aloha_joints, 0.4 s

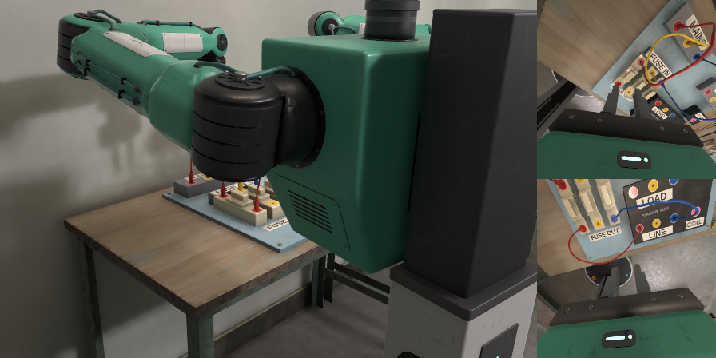R joints 99 59 -86 122 -77 98 -120, 465 -261 276, -5 0 -100, 7 -100 0, 27. L joints 100 10 -98 77 107 -84 -72, 615 -51 236, -8 -7 -99, 67 -74 0, 27. Torso joints 610. Base. Camera -450 589 558, 75 -56 -34, -59 -80 2
[1.747, 0.167, -1.707, 1.349, 1.865, -1.472, -1.251, 0.24, 1.729, 1.025, -1.501, 2.131, -1.352, 1.719, -2.088, 0.24, 0.610, 0.000, 0.000, 0.000]

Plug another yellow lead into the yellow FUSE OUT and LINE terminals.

[1.750, 0.165, -1.711, 1.346, 1.851, -1.471, -1.261, 0.24, 1.726, 1.014, -1.502, 2.131, -1.343, 1.722, -2.066, 0.24, 0.610, 0.000, 0.000, 0.000]
